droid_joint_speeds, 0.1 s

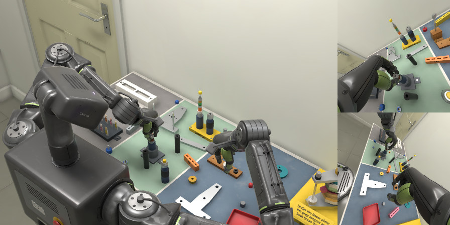R joints 84 74 -60 121 110 -75 -13, 374 -231 1005, 0 0 -100, 46 89 0, 15, tips 15 25 125, 15 68 126, 6 43 74, -10 40 66, -21 39 60. L joints 106 31 -107 129 57 -90 114, 428 98 903, 6 2 -100, -97 -25 -7, 9, tips 14 -34 124, 25 -57 126, 6 -58 125, -10 -43 56, -22 -42 51. Torso joints 336. Base. Camera -405 -712 1926, 59 51 -62, 63 -77 -3

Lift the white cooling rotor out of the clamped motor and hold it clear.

[0.00, 0.00, 0.00, -0.01, 0.01, 0.00, -0.01, 0.84, 0.000, 0.000, 0.000, 0.000, 0.000, 0.000, 0.000, 0.000, 0.000, 0.000, 0.000, 0.000, 0.000, 0.000, 0.000, 0.09, 0.58, -0.13, 0.18, -0.31, 1.08, -1.38, 1.00, -0.001, -0.011, -0.005, 0.000, 0.000, 0.000, 0.000, 0.009, -0.004, 0.000, 0.000, 0.000, 0.000, 0.000, 0.000, -0.003, 0.000, 0.000, 0.00]
